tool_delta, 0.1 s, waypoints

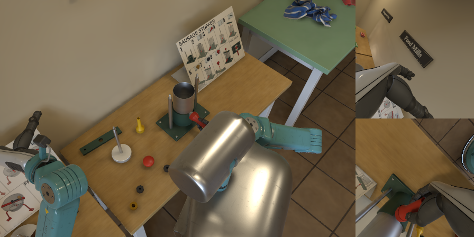R 108 1193 804, -70 0 71, 0 100 1, 19, tips 15 30 124, 24 64 125, 6 63 125. L -373 580 386, -28 11 95, 94 -14 30, 96, tips 15 12 123, 21 -106 124, 4 -106 125. Base. Camera 2048, 0 82 57, 100 0 0

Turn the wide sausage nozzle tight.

R500502500499500495485t500502500i500499500m500499500 L499500501500500500500 B500500500
